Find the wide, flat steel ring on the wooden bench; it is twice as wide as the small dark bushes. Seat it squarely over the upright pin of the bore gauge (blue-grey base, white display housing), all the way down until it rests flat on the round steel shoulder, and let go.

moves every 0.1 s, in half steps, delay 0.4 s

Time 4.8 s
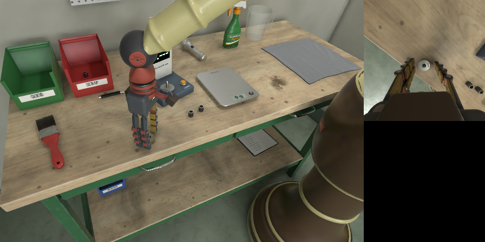C545 R479632371500600500535500594057e571510378

hold
hold
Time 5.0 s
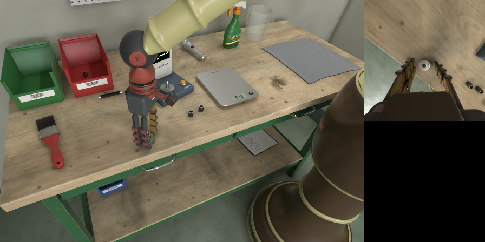C545 R479632371500600500535500594051e571510378

hold
hold
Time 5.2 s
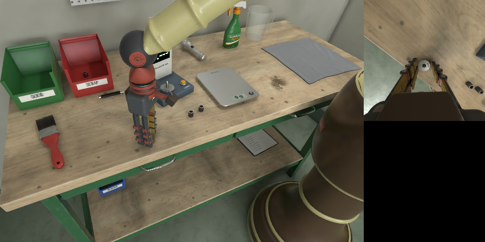C545 R479632371500600500535500594035e571510378

R504480502
R504462505
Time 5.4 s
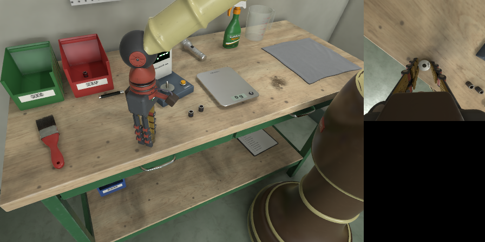C545 R479632371500600500535500594034e571510378

R505436516
R513420532
R516414556
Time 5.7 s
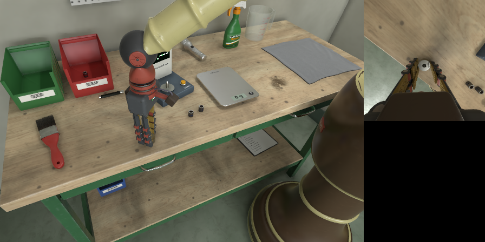C545 R479632371500600500535500594034e571510378

R519424576
R520442590
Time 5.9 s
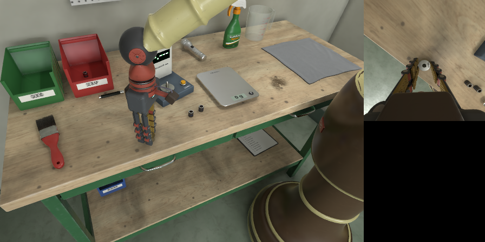C545 R478629372500600500535500594034e572508378

R523454598
R525468602
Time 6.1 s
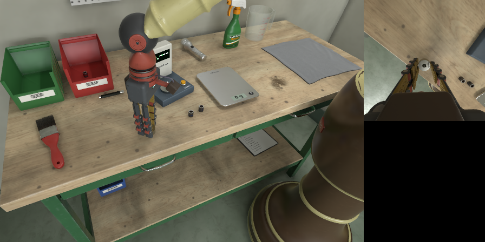C545 R479621374499600500535500594034e574503380

R526474604
R528482605
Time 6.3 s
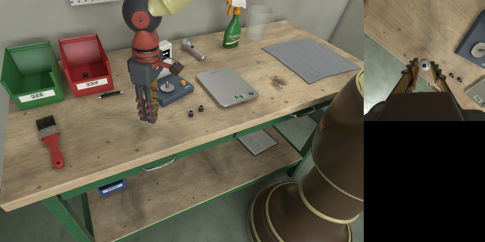C545 R481613382499600499535501594034e577497384

R525488606
R526500597
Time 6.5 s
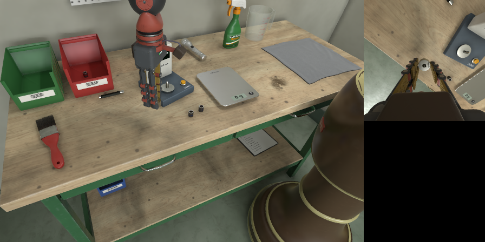C545 R483609392500600499535501594034e579494389

R521512584
R515520558
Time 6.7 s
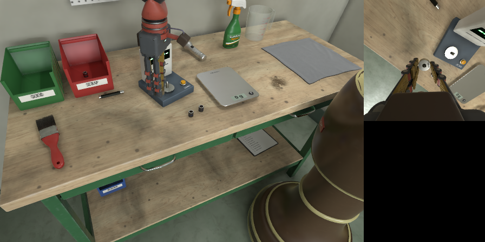C545 R486607403500600499535501594034e581491394

R509522530
R506514510
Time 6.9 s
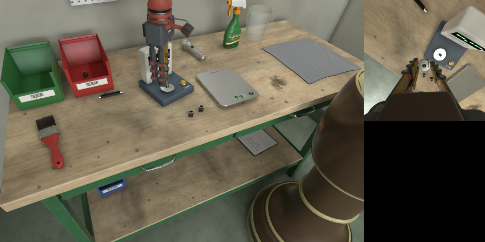C545 R488606414500600499535501594034e583490399

R505504503
R504498502
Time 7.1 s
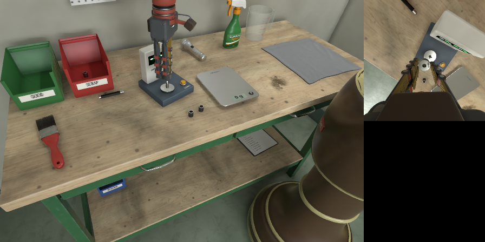C545 R490607423500600499535501594034e583491404

R504496502
hold
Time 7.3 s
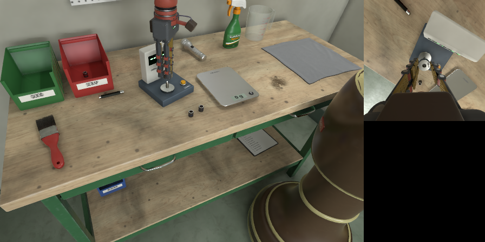C545 R491610427500600499535501594034e583492406

hold
hold
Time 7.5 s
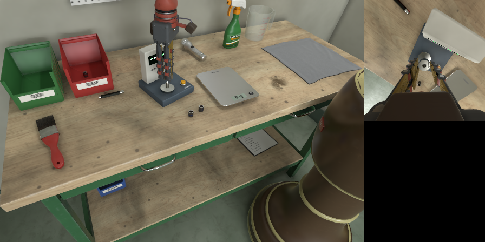C545 R491611427500600500535500594034e583492406

R502500501
R502504501
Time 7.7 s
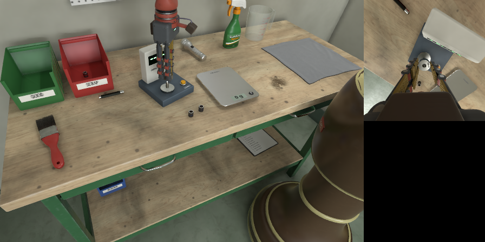C545 R491611427500600500535500594034e583492406

R502508501
R501506503
R502506501
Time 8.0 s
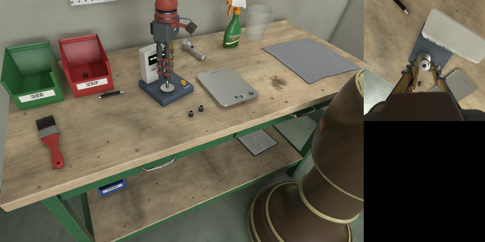C545 R491611427500600500535500593034e583492406

R502506501
R504508500
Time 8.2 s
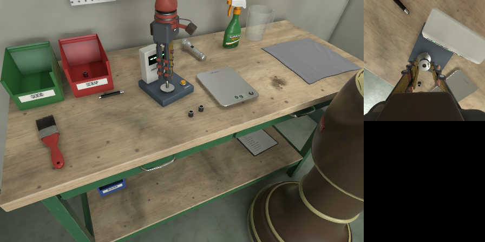C545 R491612427500600500535500594034e582493406

R504508502
R504508502
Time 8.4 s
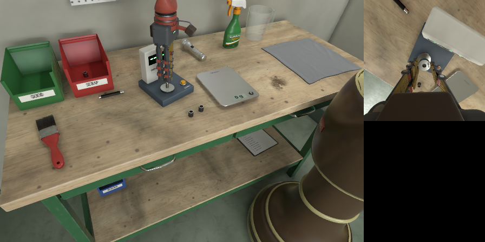C545 R491613427500600500535500594034e582494406

R504508502
R504508500
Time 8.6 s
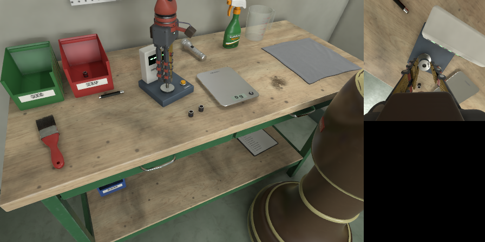C545 R490614427500600500535500594034e581494406

R504506500
R504508502
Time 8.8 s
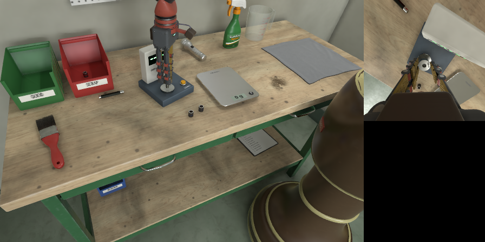C545 R490616427500600500535500594034e581495406

R504508502
R504508502
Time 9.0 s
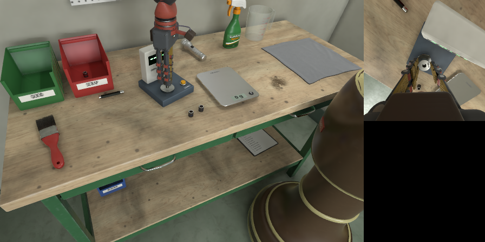C545 R490617427500600500535500594034e581496406

R504506502
R504506502
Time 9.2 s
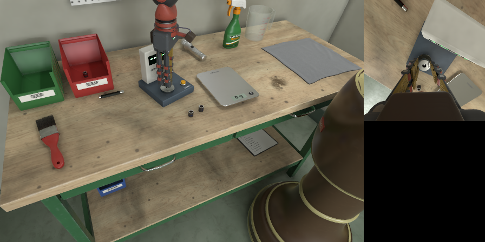C545 R490618427500600500535500594034e581496406

R504506502
R504508502
